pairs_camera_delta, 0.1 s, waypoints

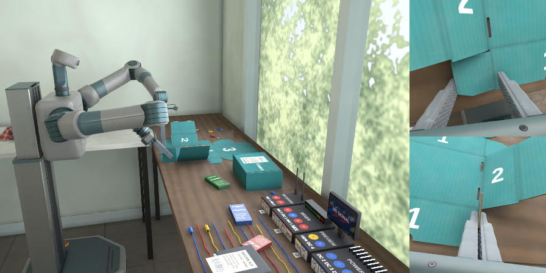R -177 96 1775, 67 68 29, 19 22 -96, 2. L -241 34 2019, 3 99 16, 19 15 -97, 71. Base. Camera 655, -1 -95 -30

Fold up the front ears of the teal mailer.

R: position x=+0 y=-1 z=+2 rotation rx=+0.5 ry=+0.2 rz=-0.1 grip=-2 | L: position x=+3 y=-26 z=-29 rotation rx=-9.5 ry=+0.7 rz=-2.1 grip=-1 | base forward=+0 left=+0 turn_left=+0.0
